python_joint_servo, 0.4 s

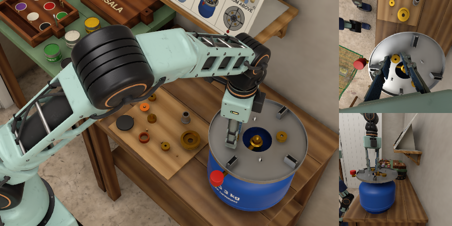R joints 43 38 33 98 -25 52 -116, 511 -165 241, 0 0 -100, 89 45 -1, 34. Torso joints 391. Camera -5 -518 1214, 38 43 -82, 73 -68 -2
arm.servo_j([0.751, 0.655, 0.574, 1.719, -0.441, 0.904, -2.031])
arm.gripper.move(0.034)
torso.move(0.391)

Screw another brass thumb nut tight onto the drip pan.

arm.servo_j([0.802, 0.670, 0.640, 1.726, -0.491, 0.907, -2.291])
arm.gripper.move(0.000)
